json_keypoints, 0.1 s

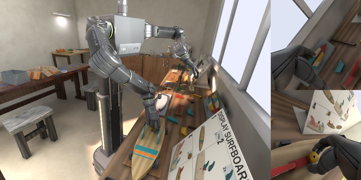R 441 -150 70, 0 0 -100, 85 -53 0, 34, tips 12 16 104, 20 63 105, 5 63 106, -8 34 56, -18 33 50. L 433 254 261, -1 0 -100, -100 -2 1, 81, tips 13 10 103, 18 -89 104, 3 -90 105, -11 -90 102, -24 -88 86. Base. Camera 737 -643 517, -61 69 -39, 75 66 2
{"right": {"points": [440.5, -150.1, 189.8, 417.6, -135.5, 69.8, 463.7, -164.4, 69.8], "thumb": [11.9, 15.7, 104.1], "index": [20.3, 62.7, 105.2], "middle": [5.0, 62.9, 105.5], "ring": [-8.4, 33.8, 55.6], "little": [-18.2, 33.0, 49.5]}, "left": {"points": [433.9, 254.3, 380.6, 382.9, 253.3, 260.9, 483.5, 254.9, 260.3], "thumb": [12.7, 10.4, 103.3], "index": [17.7, -89.0, 104.3], "middle": [3.3, -89.5, 105.2], "ring": [-10.5, -90.1, 102.1], "little": [-23.6, -87.9, 85.7]}, "base": [0.0, 0.0, 0.000]}

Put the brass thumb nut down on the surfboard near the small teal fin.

{"right": {"points": [441.4, -149.5, 189.3, 422.4, -137.4, 69.2, 460.7, -161.3, 69.3], "thumb": [12.9, 19.7, 104.1], "index": [20.3, 57.7, 105.2], "middle": [5.0, 56.9, 104.5], "ring": [-8.4, 33.8, 55.1], "little": [-17.9, 33.0, 48.8]}, "left": {"points": [433.8, 254.2, 380.7, 382.7, 253.1, 261.0, 483.3, 254.7, 260.4]}, "base": [-0.1, -0.1, 0.000]}
